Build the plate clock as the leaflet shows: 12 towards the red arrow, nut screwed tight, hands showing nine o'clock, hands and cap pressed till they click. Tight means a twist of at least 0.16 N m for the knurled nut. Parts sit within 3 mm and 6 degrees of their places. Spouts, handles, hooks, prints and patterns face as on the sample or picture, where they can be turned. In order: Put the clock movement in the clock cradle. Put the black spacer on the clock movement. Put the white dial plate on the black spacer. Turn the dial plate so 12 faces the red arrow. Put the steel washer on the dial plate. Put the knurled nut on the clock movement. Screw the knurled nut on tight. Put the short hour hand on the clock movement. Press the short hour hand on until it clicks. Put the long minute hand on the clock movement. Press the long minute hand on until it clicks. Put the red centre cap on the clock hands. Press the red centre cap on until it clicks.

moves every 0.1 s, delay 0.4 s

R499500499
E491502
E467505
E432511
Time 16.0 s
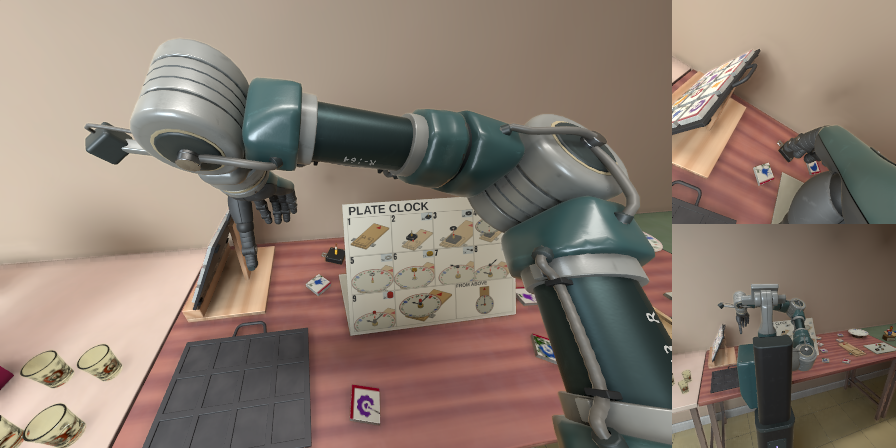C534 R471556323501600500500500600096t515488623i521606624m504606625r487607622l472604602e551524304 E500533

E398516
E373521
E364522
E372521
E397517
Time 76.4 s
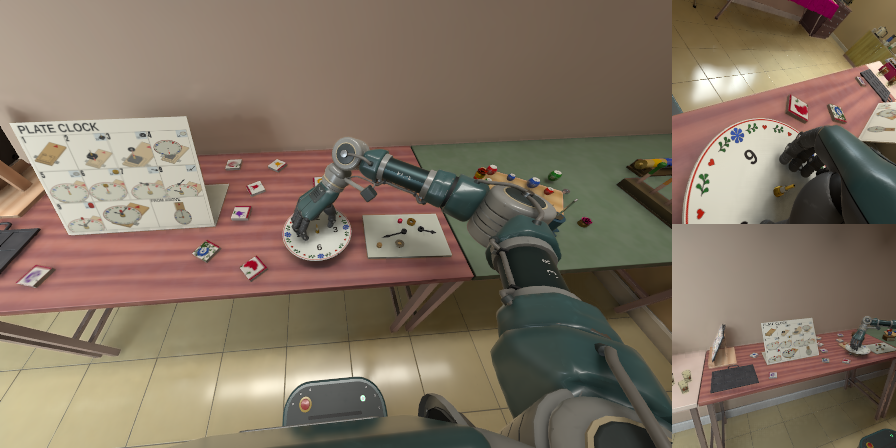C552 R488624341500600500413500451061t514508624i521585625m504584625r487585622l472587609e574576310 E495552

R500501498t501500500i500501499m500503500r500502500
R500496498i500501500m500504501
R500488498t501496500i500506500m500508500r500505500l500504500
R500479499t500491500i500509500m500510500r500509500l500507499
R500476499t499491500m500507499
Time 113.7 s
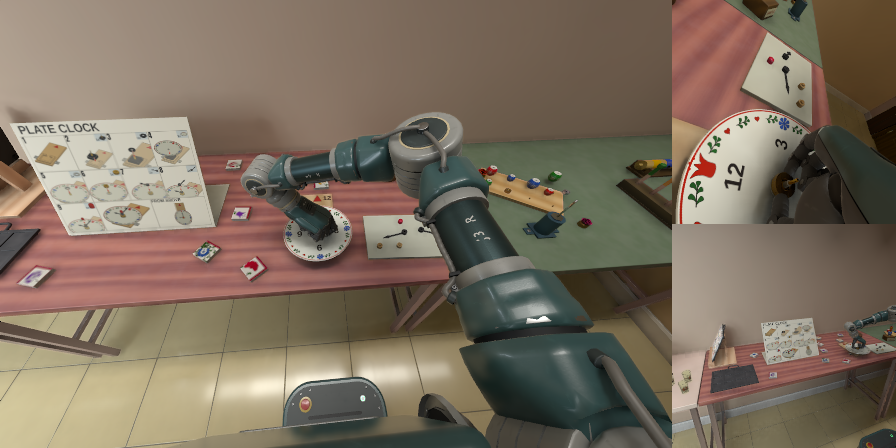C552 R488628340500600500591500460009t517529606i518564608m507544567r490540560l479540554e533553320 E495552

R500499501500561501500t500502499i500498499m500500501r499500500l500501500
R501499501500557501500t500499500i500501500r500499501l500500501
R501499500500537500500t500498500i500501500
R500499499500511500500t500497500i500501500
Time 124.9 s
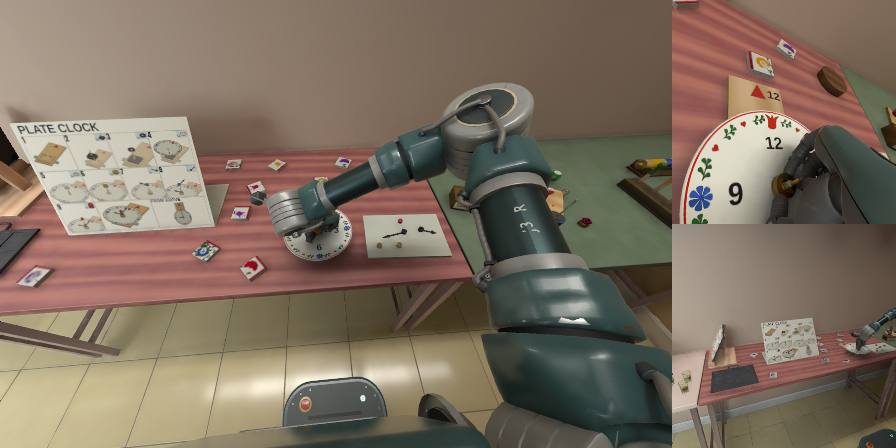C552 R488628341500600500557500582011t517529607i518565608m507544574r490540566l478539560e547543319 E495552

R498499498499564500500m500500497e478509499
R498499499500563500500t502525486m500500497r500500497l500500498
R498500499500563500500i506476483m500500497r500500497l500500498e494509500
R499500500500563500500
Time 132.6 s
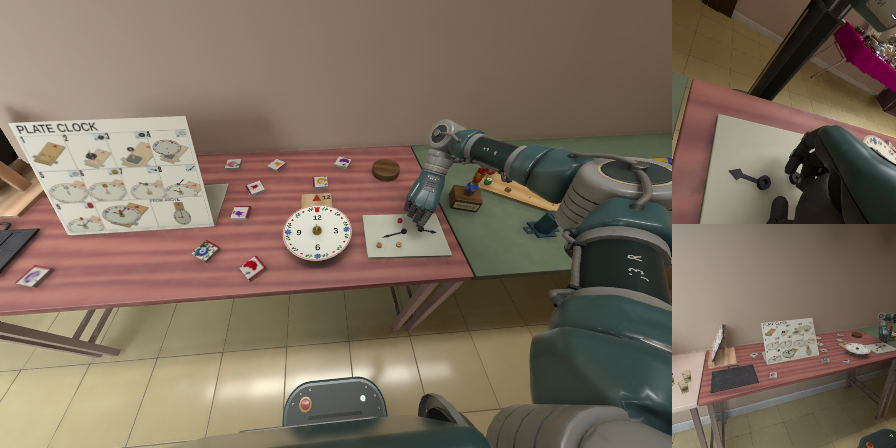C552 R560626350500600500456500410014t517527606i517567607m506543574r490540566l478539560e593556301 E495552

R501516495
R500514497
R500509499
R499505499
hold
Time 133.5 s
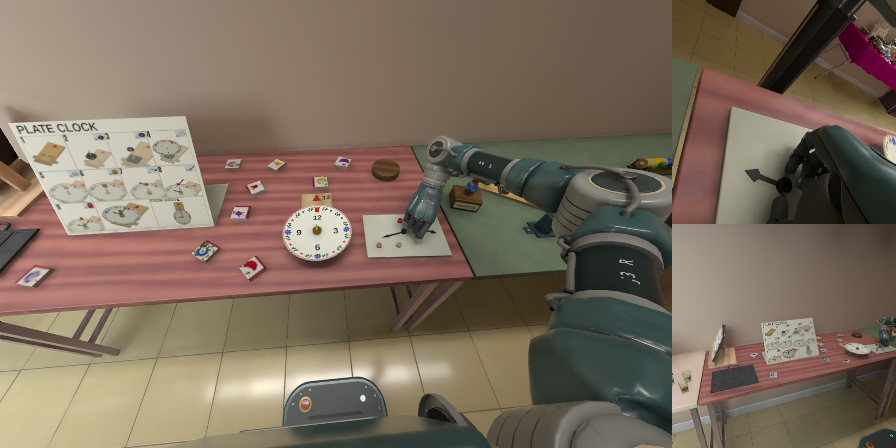C552 R562635347500600499458499409013t517527606i517567607m506543574r490540566l478539560e594560300 E495552

hold
R500501499i500501501
hold
Rt500499500i499501501
hold
Rt500505500i500496501
R499501499t500505500
R499501499501499499500
Ri500495500
Rt500501500
R500502500500500500500t500501500i500495500
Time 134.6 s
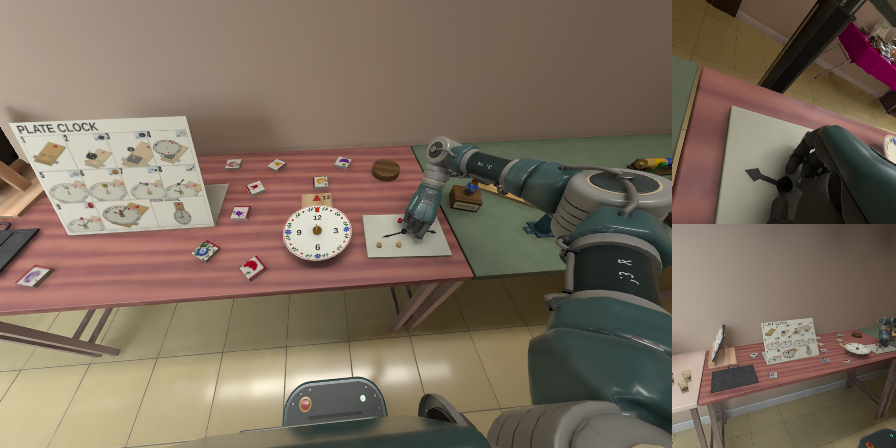C552 R562635347499600499458499409012t517528606i517567607m506543574r490540566l478539560e594560301 E495552

Rt500502500i500495500
Rt500503500
Ri500495500
Rt500499500i500499500
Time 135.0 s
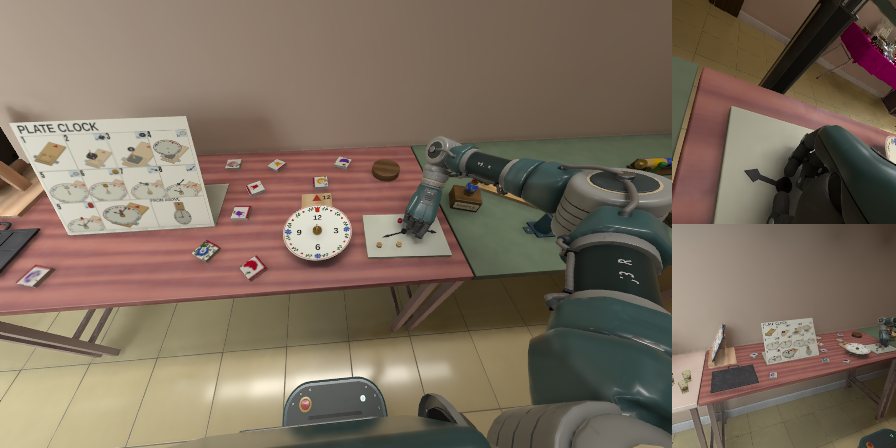C552 R562635347500600500459500409007t517532606i518563607m506543574r490540566l478539560e594560301 E495552

Rt501501499i501497499m500500499r500500498l501500499
Rt501502498i501496498m500500497r500500497l501500497
R500500499
R500496499t500503499i500495499m500500497r500500497
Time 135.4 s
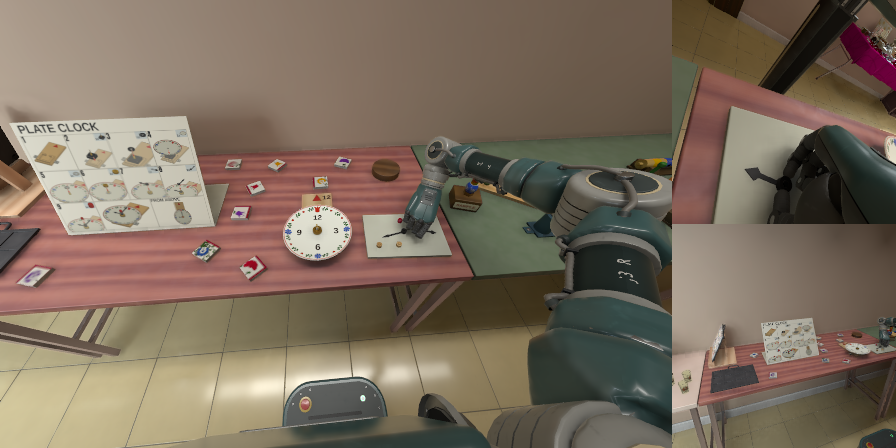C552 R561635347500600500459500409004t517534607i518562608m506543574r490540566l478539560e594560301 E495552

R500493499m500500497r500500497l501501497
R499490499t500504499m500500497
R499489498m500500497r500500497
R499487499i501496498m500500497r500501497l500500498
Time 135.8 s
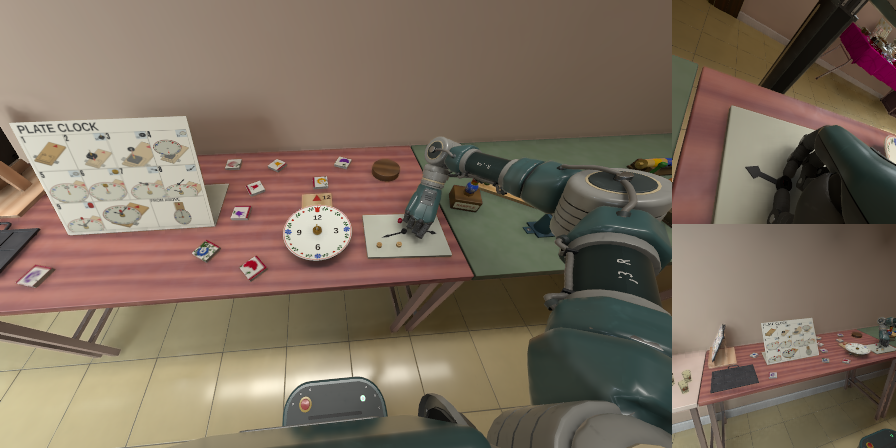C552 R562635347500600500458500409003t518534605i518561607m506543571r490540563l479539557e594560301 E495552

R499489499m500500497l500500498
R499494499
Rt500504498m500501497r500501498l500501498
hold
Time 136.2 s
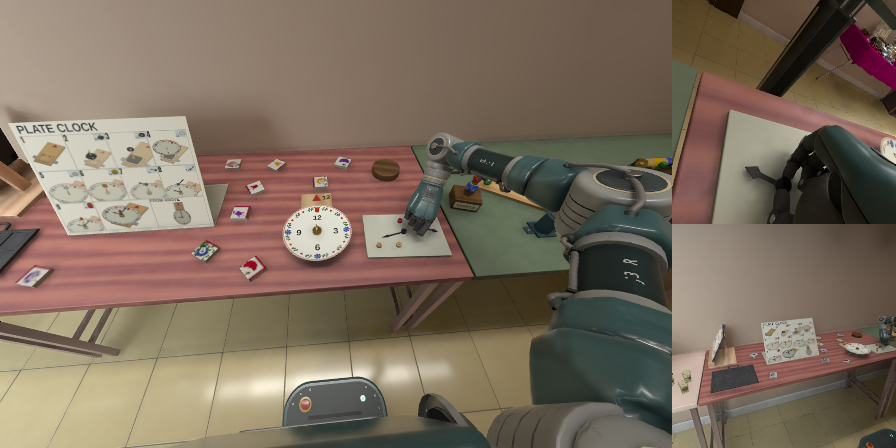C552 R562631347500600500459500409003t518534606i518560608m506543568r490540560l479540554e595558300 E495552

hold
R497492499500492500500m500501499r499501499l500501499
R495484499500483500500
R492476498500475500500
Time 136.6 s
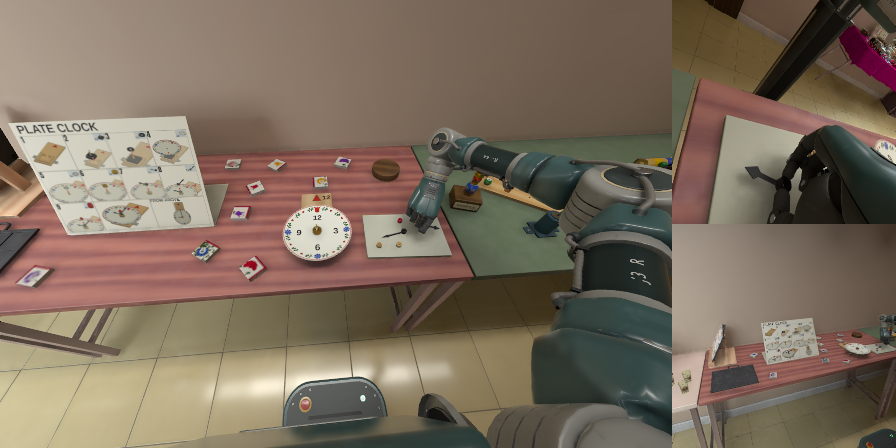C552 R562629347500600500458500409003t518534606i518560607m506544564r490541557l479541552e595558300 E495552

R491474498501471499500
R488474498501469499500e488482508
R485476497502469499500e486474509
R481478497504469498500e486469507
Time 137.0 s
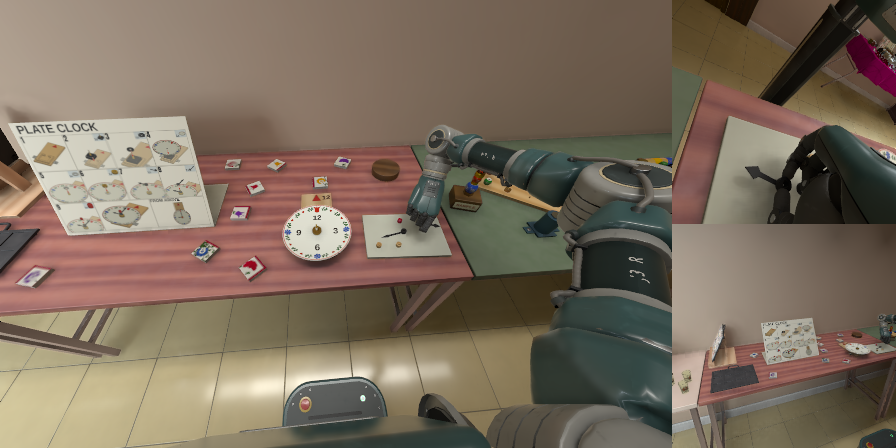C552 R561626347500600500472500404004t518534606i518560607m506545563r490542556l478542551e593555302 E495552

R480480496506469498500e487472506
R478482496507470497500e489478504
R477486495507470497500e490483503
R475489495508470496500
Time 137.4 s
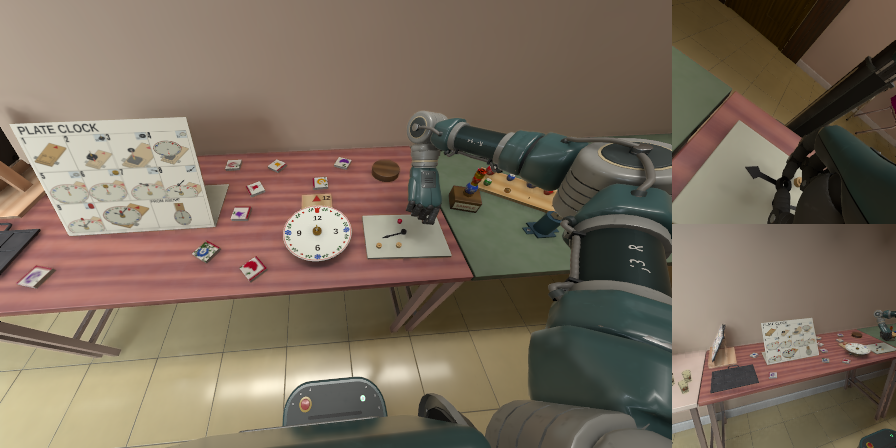C552 R556616347500600502514502401004t518534606i518560607m506545563r490542556l478542551e588546304 E495552

R474491495508471496500
R472493496508471496500
R472495496508471496500
R472496495507470495500
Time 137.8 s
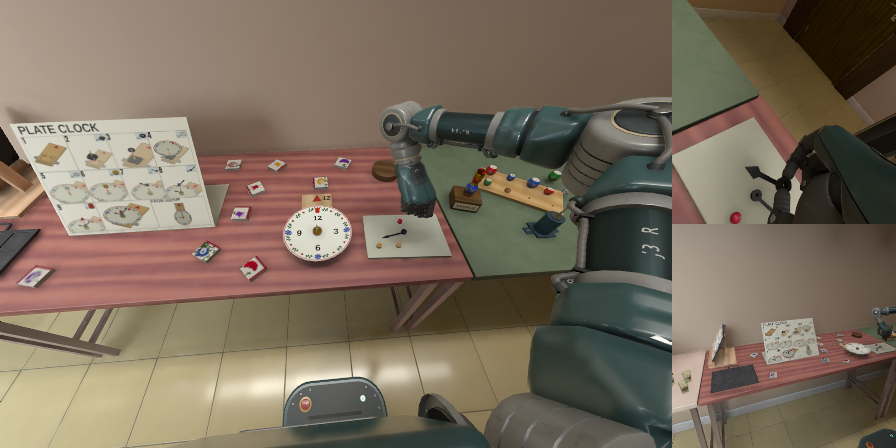C552 R547610346501599512554509416004t518534606i518560607m506545563r490542556l478542551e584538306 E495552

R473498495507470494500
R472499496505470494500
R471500496503470494500
R471499496501470494500e480490506
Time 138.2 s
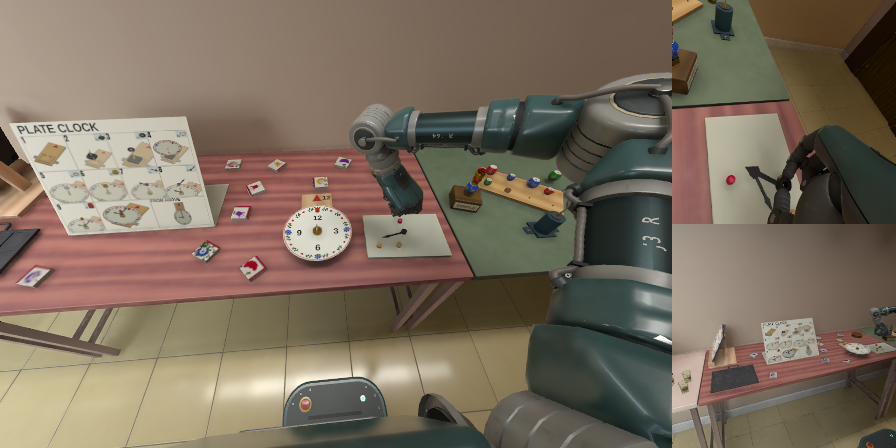C552 R537607345499597523583513446004t518534606i518560607m506545563r490542556l478542551e580534308 E495552

R472500497500470493500
R472499498498470493500
R472500497496470493500
R472499498494470494500
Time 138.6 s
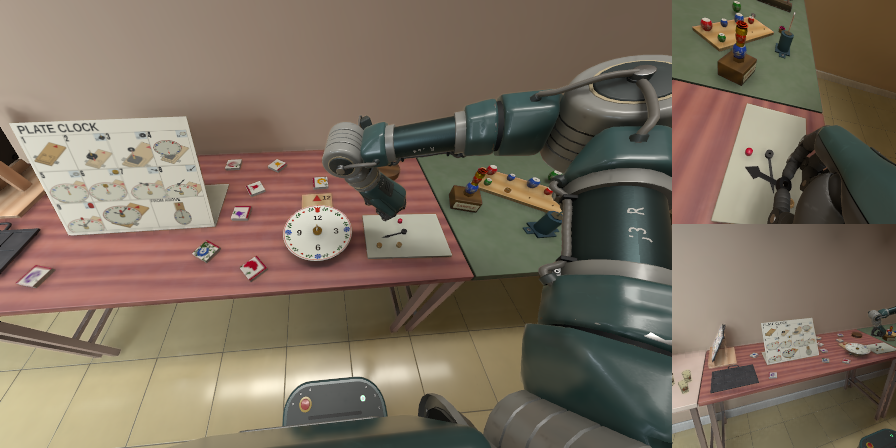C552 R526607344496596528599508486004t518534606i518560607m506545563r490542556l478542551e572531310 E495552

R472499498494470494500
R472500498494471494500
R472501498493471494500
R472503498493470495500
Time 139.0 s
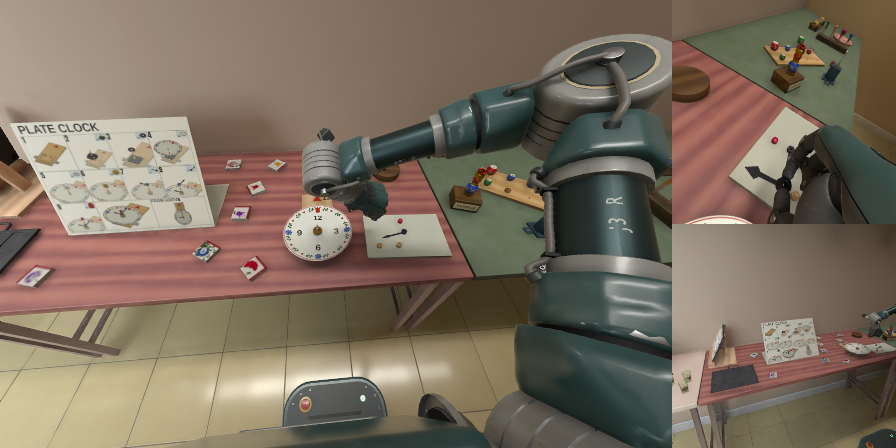C552 R515607343495597522596499528004t518534606i518560607m506545563r490542556l478542551e565528312 E495552

R472503498494470495500e495504503
R473505497494470496500e496505503
R473507498495470497500
R475511498497469498500
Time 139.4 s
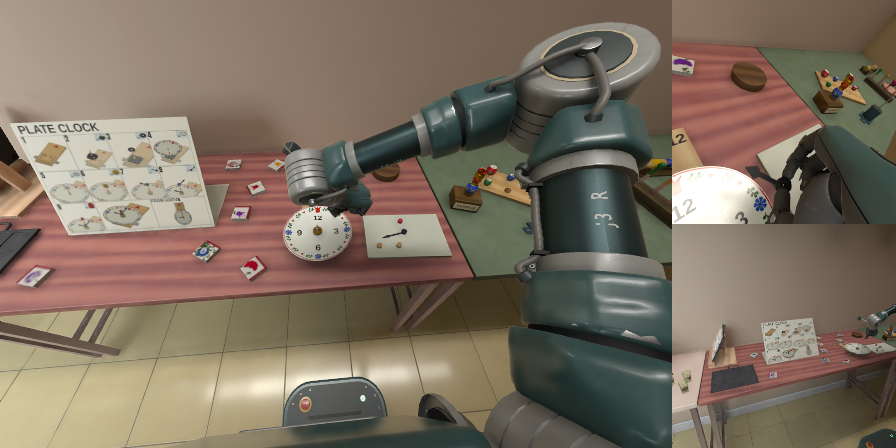C552 R504607343497599510577496564004t518534606i518560607m506545563r490542556l478542551e560527313 E495552

R477515497498470499500
R484515497499475500500
R490513498500481500500
R496507499500489500500
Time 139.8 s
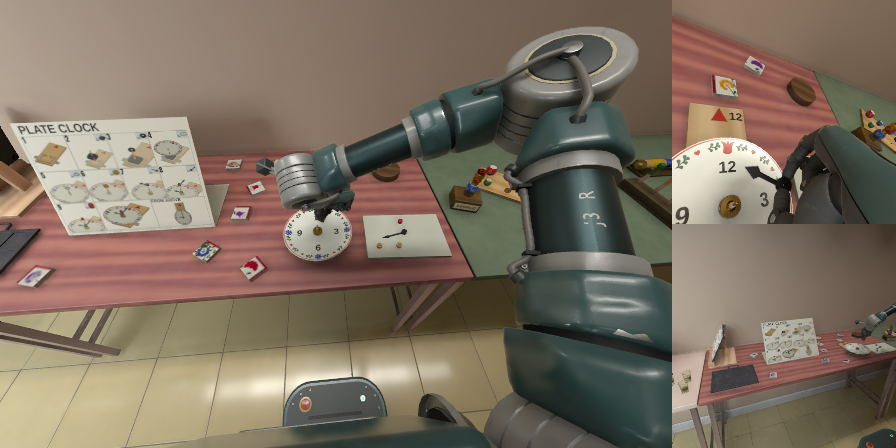C552 R493610342500600501544499590004t518534606i518560607m506545563r490542556l478542551e558529314 E495552

R498503499
hold
hold
R501507498501497500500
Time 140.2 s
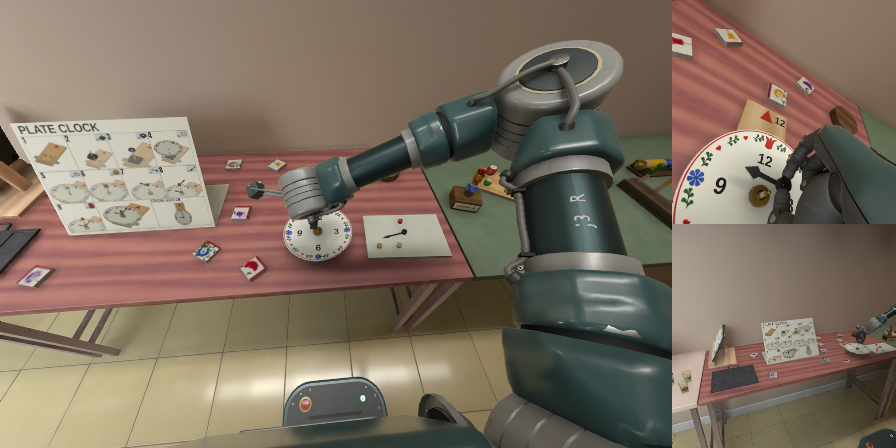C552 R488616341501600500513500599004t518534606i518560607m506545563r490542556l478542551e559532315 E495552

R502514498500494500500
R502515498500495500500
R501510500
R499508499
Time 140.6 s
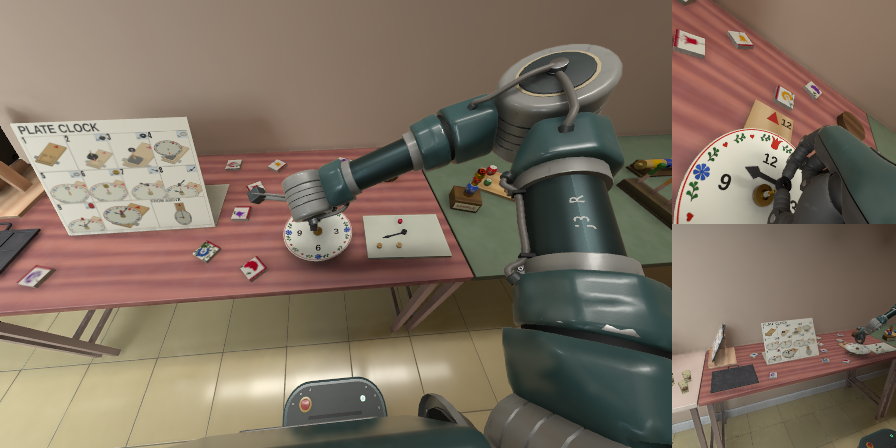C552 R488616341500600500511500599004t518534606i518560607m506545563r490542556l478542551e560532315 E495552

R498508499
R499508499
R499508499
R500508499
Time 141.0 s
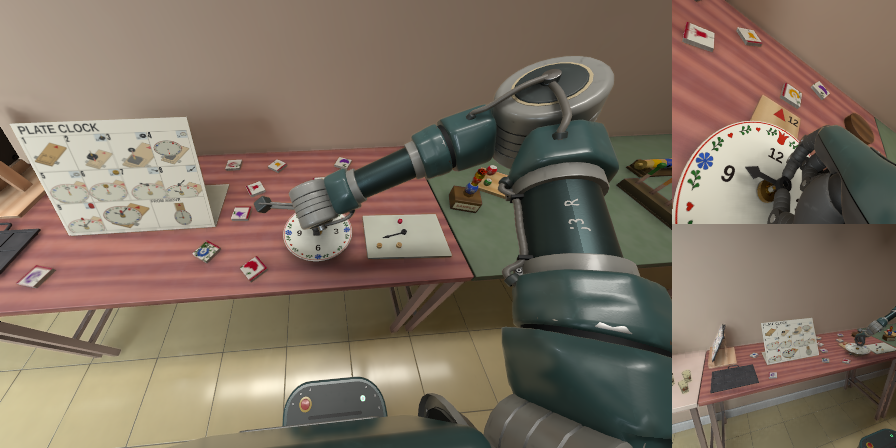C552 R489622341500600500506500600004t518534606i518560607m506545563r490542556l478542551e561535315 E495552

R499507499
R499504499t501503499i501495497r500501499
hold
hold
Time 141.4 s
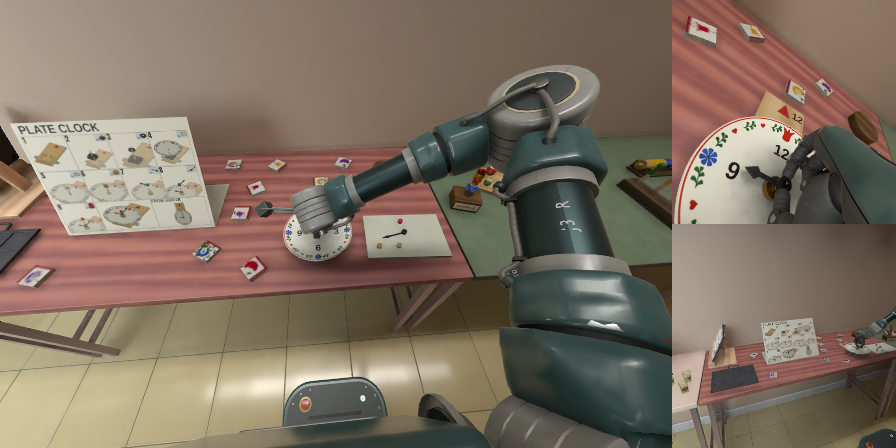C552 R488625341500600500506500600004t518534606i518560607m506545563r490542556l478542551e560538316 E495552

hold
Rt500502500i500498499
Rt499500500i500500501
Rt500499500i500501500
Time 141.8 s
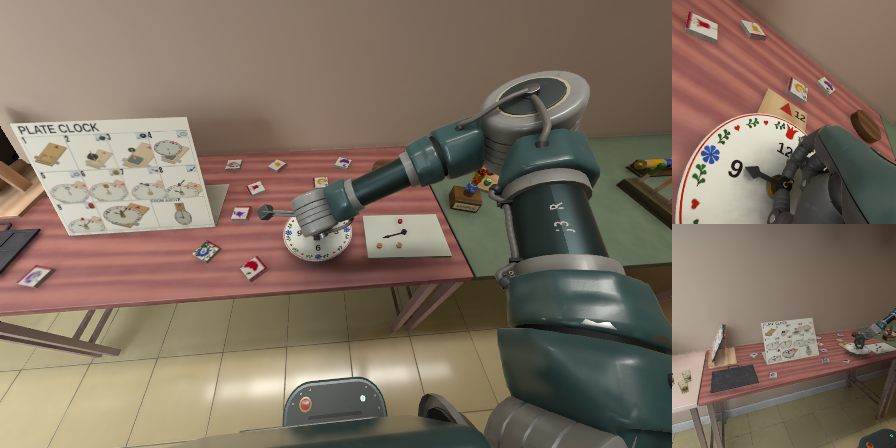C552 R488626341500600500506500600004t518534606i519560607m506545563r490543556l478542551e560538316 E495552

Rt500498500i500502500
Rt500497500i500502500
Rt500497500i500503500
Rt500497500i500503500m500500501r500499501l500500501
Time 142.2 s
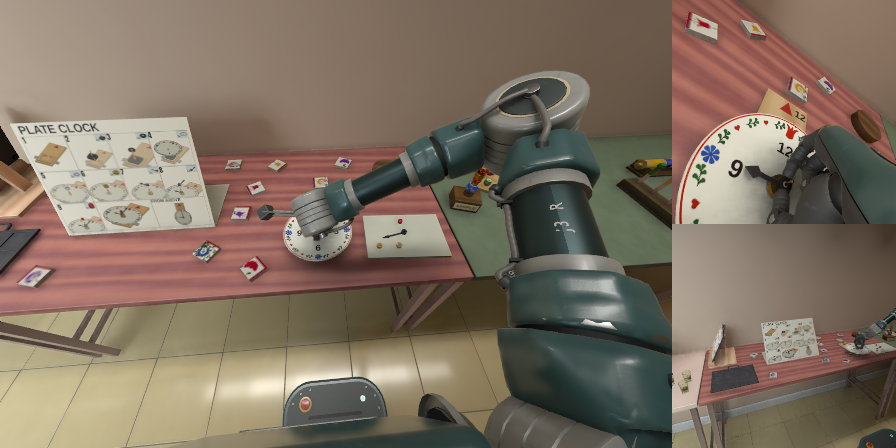C552 R488626341500600500506500600005t518533606i518560607m506545563r490543556l478542551e560538316 E495552

Ri499503500m500499505r500498504l500498504
Rm500498507r500499504l501497504
Rt499499500m500498508r500499507l500499504
R499497499m500500506r500499505l500500502
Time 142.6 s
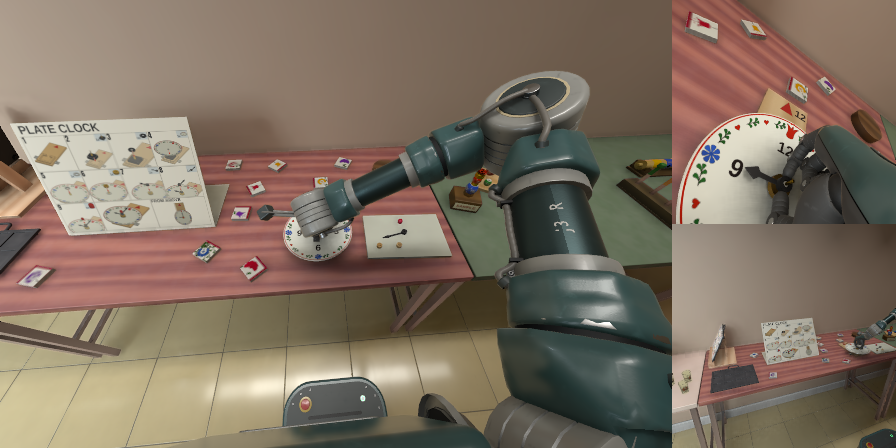C552 R488627341500600500506500600009t518530606i518563607m506545563r490543556l478542551e560538316 E495552

R498491500m500500504r500500504l500500502
R498489500t500505500i500496500m500501503r500499503l501499504
Rm500500502
R499498499i500495500
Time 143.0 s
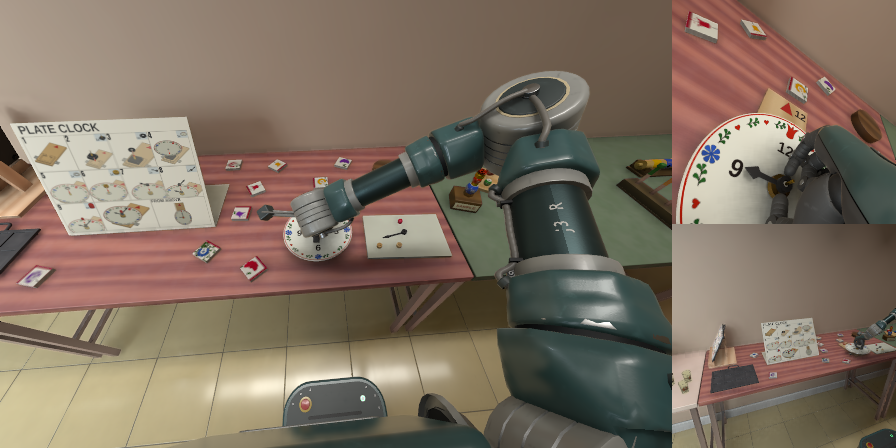C552 R488627341500600500506500600011t518528606i517565607m506543571r490541562l478540555e560538316 E495552

Ri500495500r500500501
Rt500501500
Rt500501500i500497500
Rt500502500
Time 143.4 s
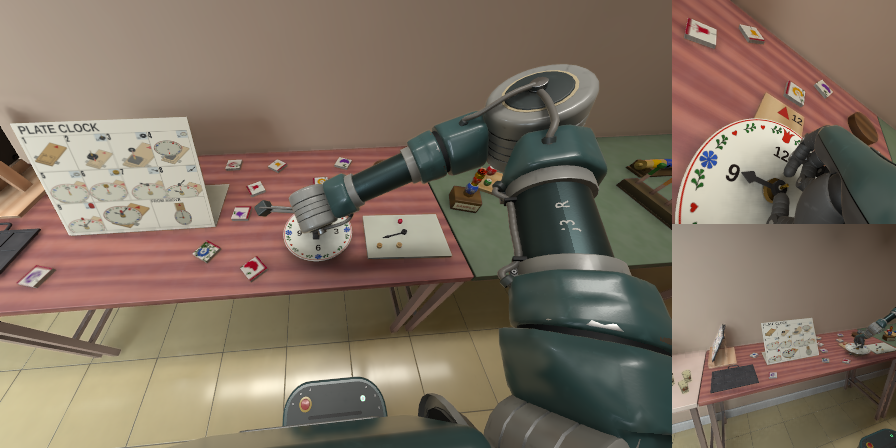C552 R488624342500600500506500600006t517532606i518562607m506543574r490540566l479539559e560537316 E495552

Rt500499500
Rt501503498i501496498m500500499r500500499l500500499
Rt500501500i500499500m499500500r500501500l500500501
Rt500502499i500498499l501500500
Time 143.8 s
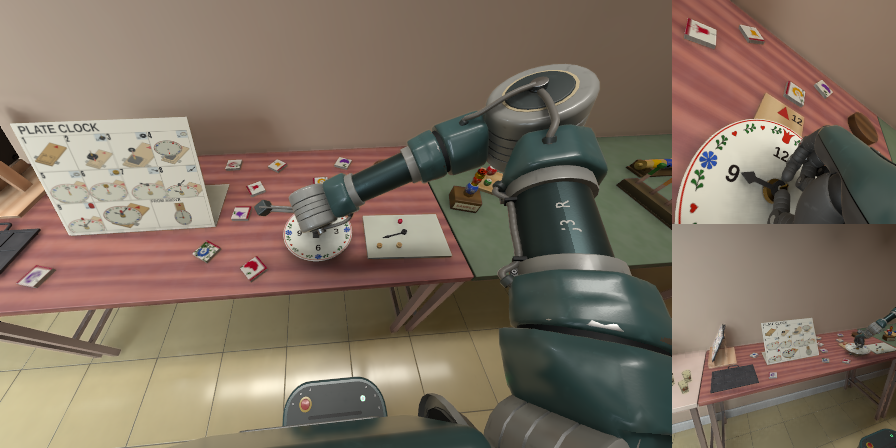C552 R488623342500600500506500600001t517534606i518558608m507543574r490540566l479539559e560536316 E495552

Rt501505498i501495498m500500498r500500498l500501498
R500501499t500500501i500500501m500501500r500499500l501500500
R500503499t500500501i500502501m500500501l500500501
R500504499t499499502i499504502r500500501
R499503499m500500501
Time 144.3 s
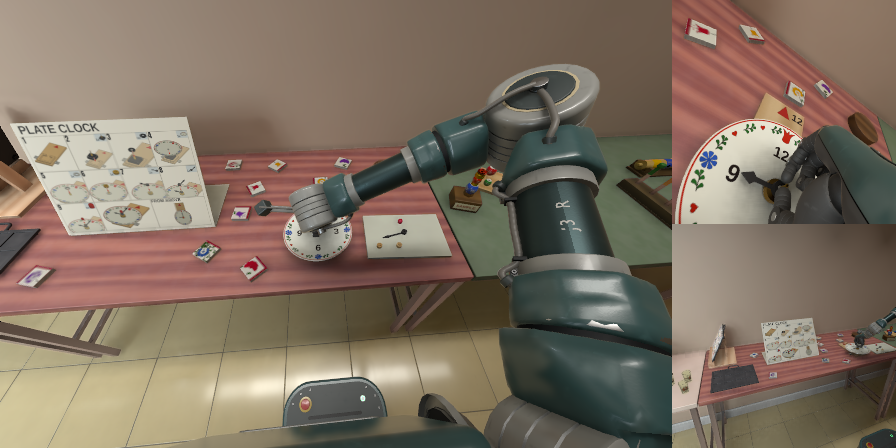C552 R488623342500600500506500600000t518537605i519555607m506543574r490541566l479539559e560536316 E495552

hold
hold
R499505499t500499501
R499508499i499502501
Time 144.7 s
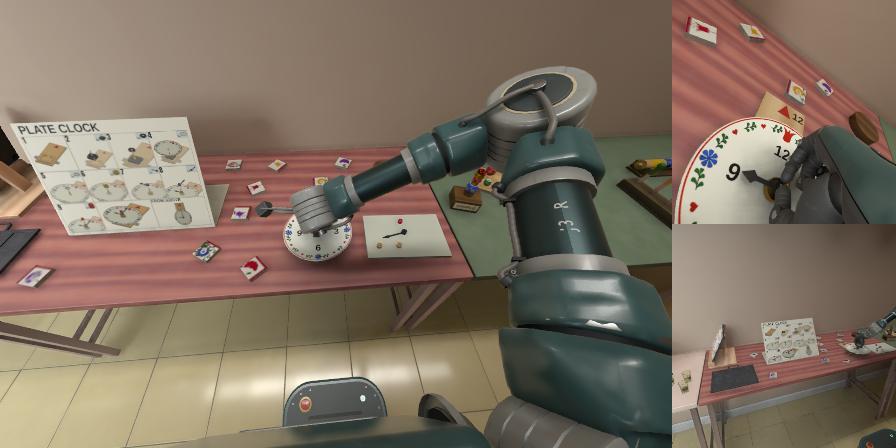C552 R488624342500600500506500600000t517537606i519556607m506543574r490540566l479539560e560537316 E495552

R500512499
R500515499i499503502
R500518499t501500501i500500501l500500499
R500520499t501503500i500497500m500500498r500500498l500500498
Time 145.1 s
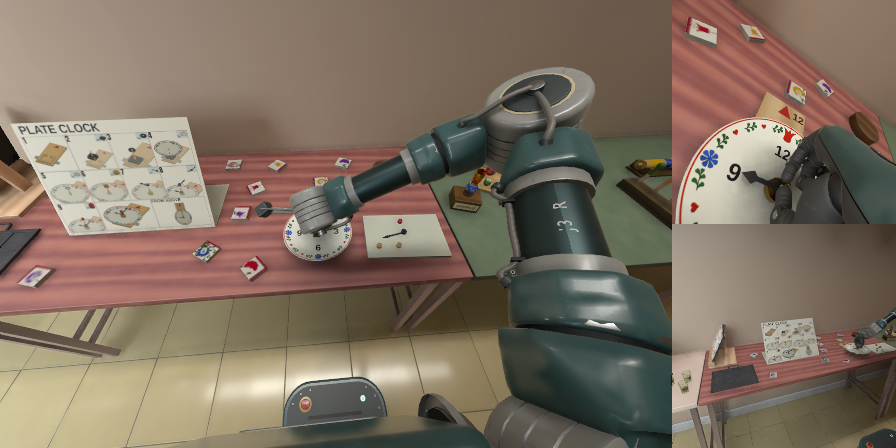C552 R488625342500600501506499600000t517537605i519556606m506544574r490540566l479539560e560538317 E495552

R500519499t502507499i501494499m500500497r500500497l501500497
Rt502511497i501490497m500500497
Rt503513496i502488496m500500497r500500497l501501497
R500518498i502489497m500500497r500500497
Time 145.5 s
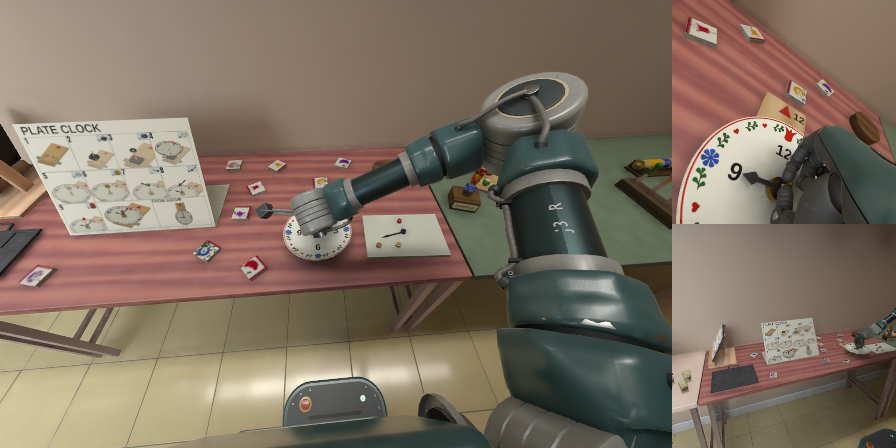C552 R487626343499600502506498600000t517537603i519557604m506544574r490540566l479539559e559539318 E495552

Rt503510498i501492499m500500497l500500498
R500513498m500500497r500500497l500500498
R500506498e499498500
R500498498t501505499i500496499m500500499r500500499e500494499
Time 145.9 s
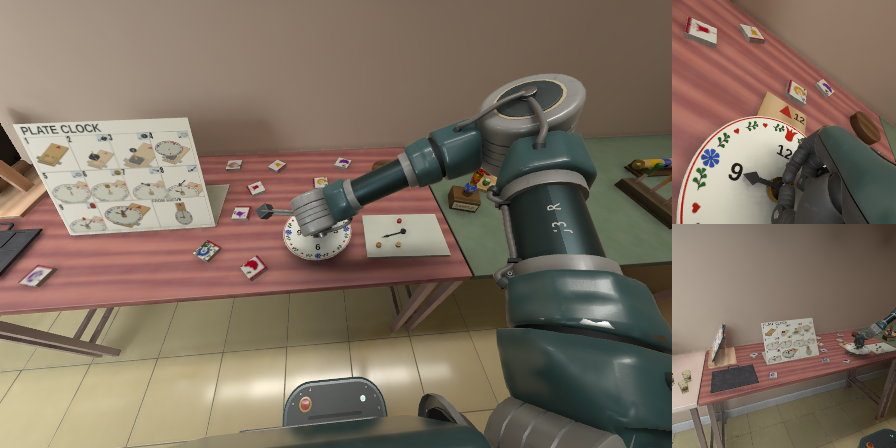C552 R487626343499600502506498600000t516538601i520554602m506544570r490540562l479540556e559539318 E495552

R500490498t500500499i500500499m500500502r500500501l500500501e502489497
R500483498t500498498i500501498m500500502
R499478498t500497499i500502498
R499482498t500497500i500503500r500500501
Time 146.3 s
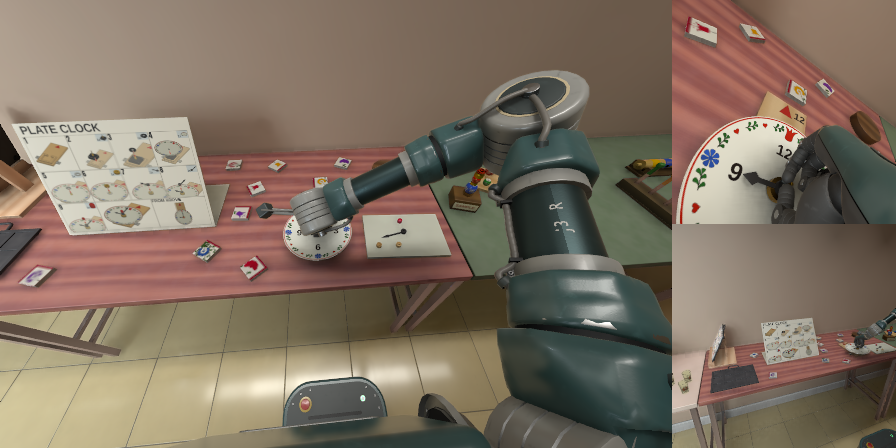C552 R488625342500600500506500600000t516539603i519554604m506544567r490540559l479540554e559537317 E495552

Rt500494503i499507503m500500502r500500502l500500502
Rt500493503i498508504r500501503
Rt501494503m500500502r500501503
Ri499504502m500500502r500500503l500500502
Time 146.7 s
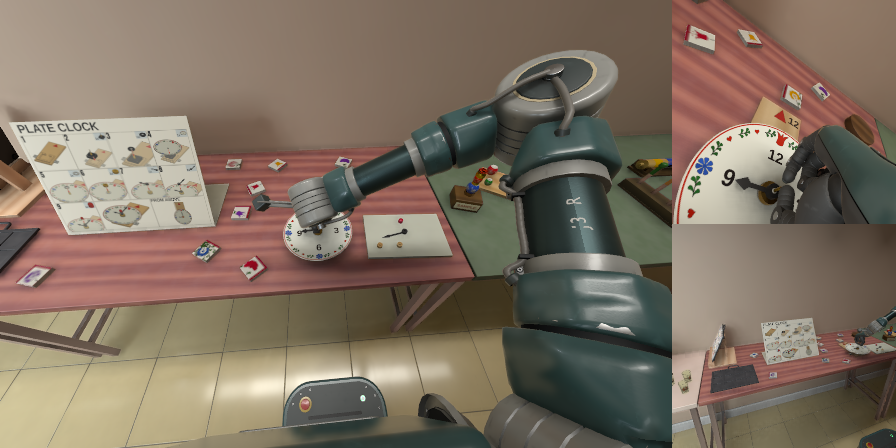C552 R488618341500600500506500600000t516536602i519556602m506544569r490540561l479540555e561532315 E495552

R500498499t500496501i499504501m500500502
R505489499500497500500t500497501m500500502r500500502l500500502
R513479500501495501500m500500502
R528474500504492501500
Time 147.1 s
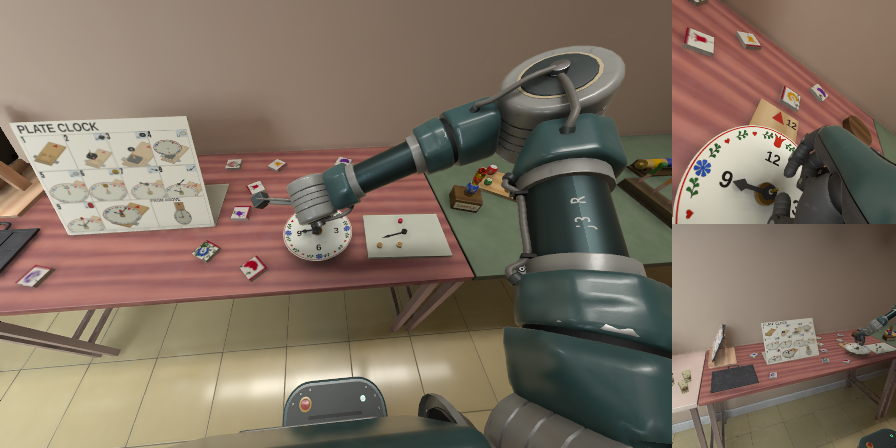C552 R488618341500600500506500600009t517529605i518564607m506544572r490540564l478540557e561532315 E495552

R542476500508490502500l501499501
R552483500512489502500
R555490499515489502500
R555496498514489500500e569528454
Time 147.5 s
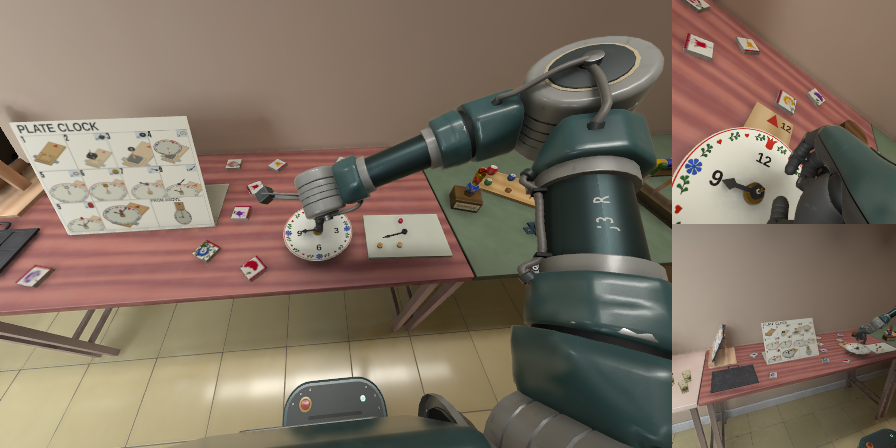C552 R494611342499600502500498600014t517527606i517567607m506544574r490540566l478540559e570528311 E495552

R554499499511489498500e568540446
R555503501504490496500e558540442
R555506503497490494500e544528444
R553512505489490494500e532519452
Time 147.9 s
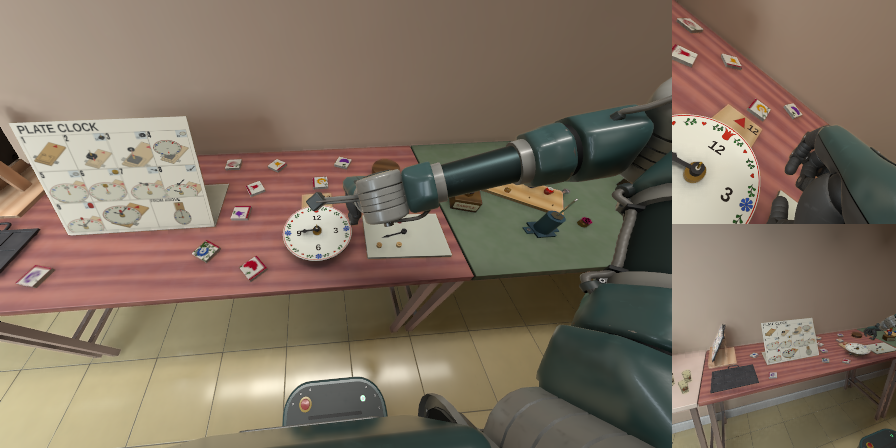C552 R514607343495598519485480597014t517527606i517567607m506544574r490540566l479539560e596533295 E495552

R549519505485489496500
R541529504486489498500
R532534504490490499500e507512487
R521534501494492499500
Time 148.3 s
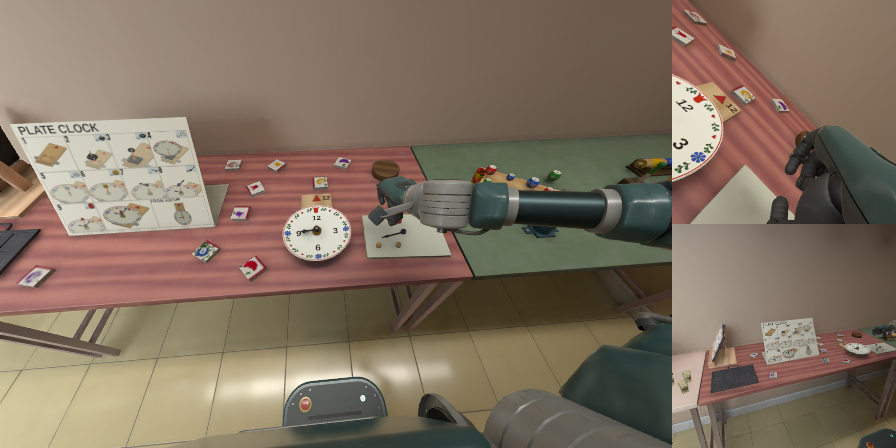C552 R536610344499599516470484594014t517527606i517567607m506544574r490540566l479539560e615545274 E495552

R511526500498494500500
R503514499500496500500
R500505499
R499500499
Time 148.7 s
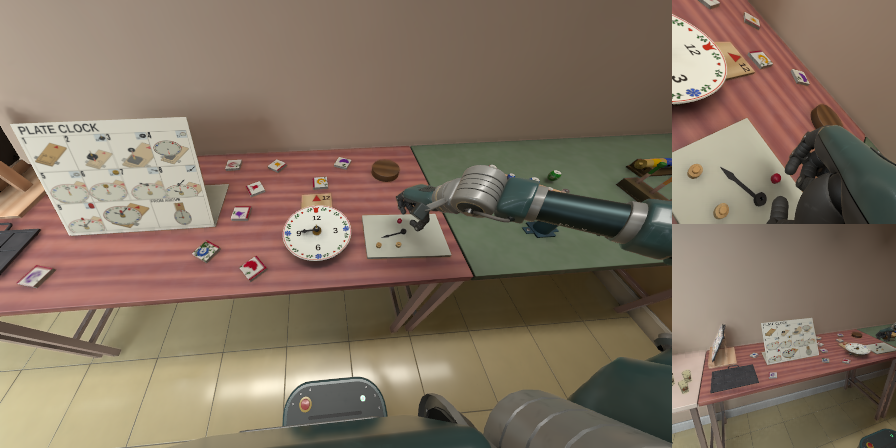C552 R550622345500600500457500590014t517527606i517567607m506544574r490540566l479539560e618550268 E495552

hold
hold
R495508499
R492516500500499500500
R492520500
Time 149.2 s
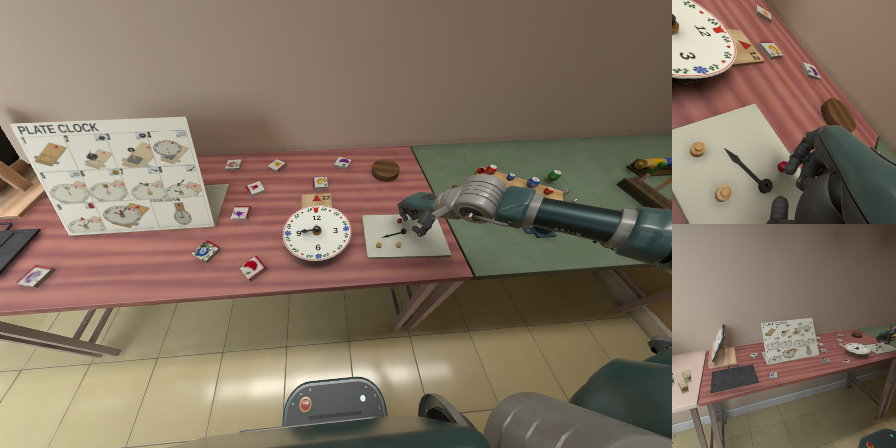C552 R551626345500600500454500589014t517527606i517567607m506544574r490540566l479539560e618550268 E495552

R495517500
R498513499
R499510499
hold
hold
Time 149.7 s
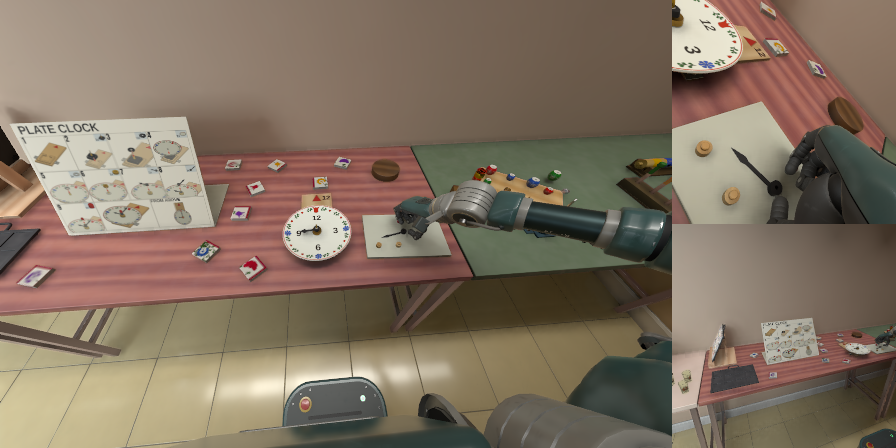C552 R549632345500600500453500588014t517527606i517567607m506544574r490540566l479539560e617552272 E495552

hold
R499501499
R499502499
hold
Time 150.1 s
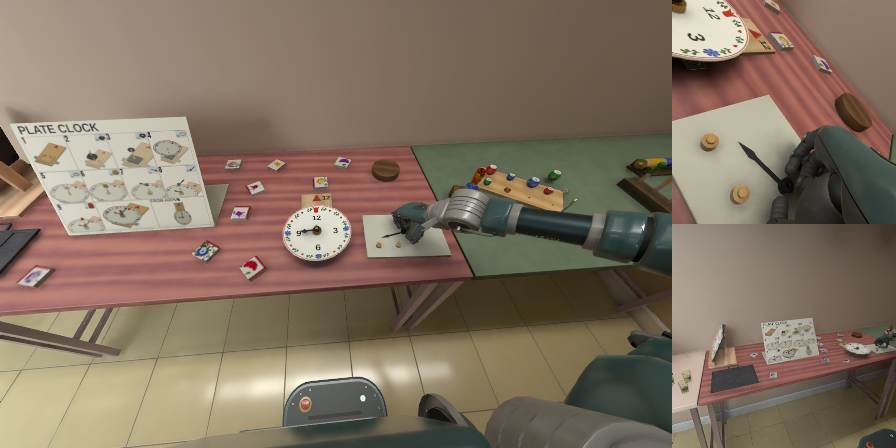C552 R549635345499600500453500588014t517527606i517567607m506544574r490540566l479539560e616553273 E495552

Ri500501501
hold
Rt500500501
hold
R500500499
R500498500
R500499501
R500501501
hold
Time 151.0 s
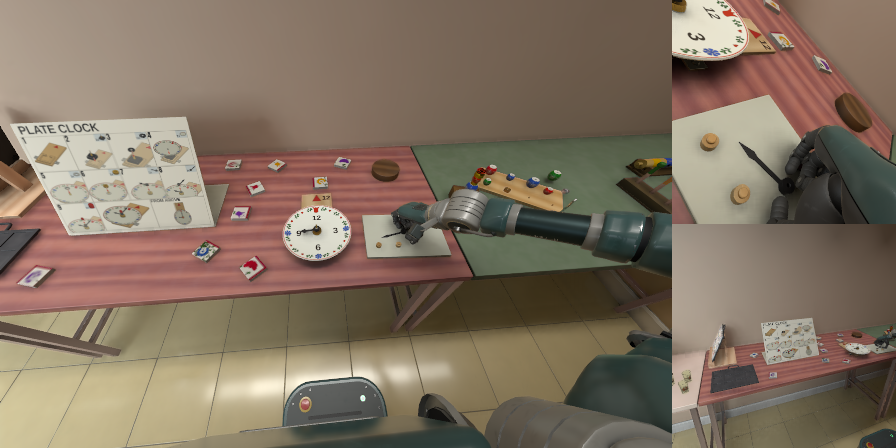C552 R549635345499600500453500588014t517527606i517567607m506544574r490540566l479539560e616553273 E495552

R500502499
Rt500503500i500497500
Rt500505500i500495500
hold
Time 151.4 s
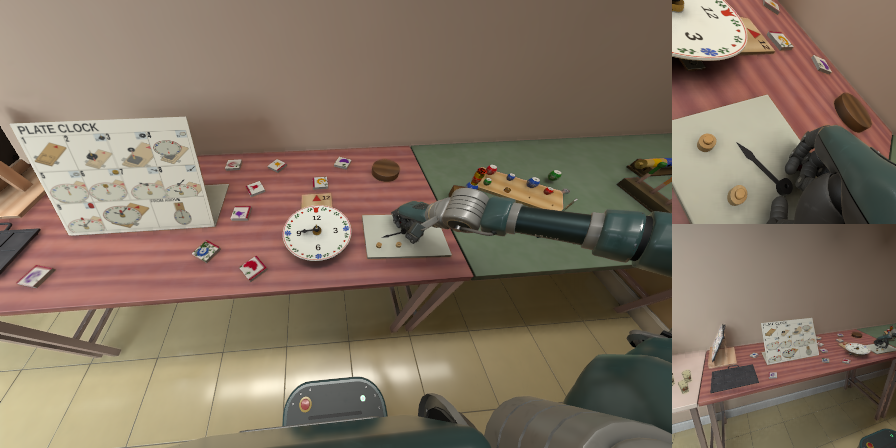C552 R549635346499600500453500588014t517526607i517568608m506544574r490540566l479539560e616553273 E495552

Ri500495500
Ri500495500
hold
Rt500503500i500495500
